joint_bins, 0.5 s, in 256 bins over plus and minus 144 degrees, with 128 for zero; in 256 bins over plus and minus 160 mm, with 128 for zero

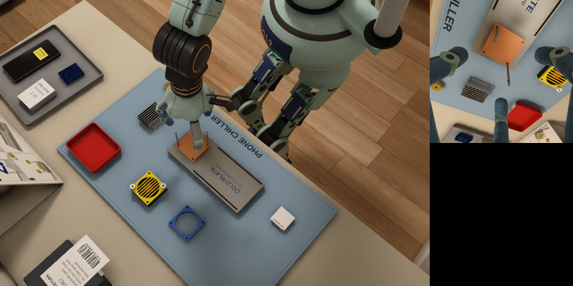R joints -24 24 104 -5 45 11, 431 196 132, 0 0 -100, 96 27 0, 82, tips 0 -49 146, 42 25 147, -42 24 146. Torso joints 275. Base. Camera 602 598 888, -23 -40 -89, -86 51 -1

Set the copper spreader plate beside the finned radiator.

128 134 129 127 121 129 146 128 128 128 128 128 128 128 128 128 128 128 128 128
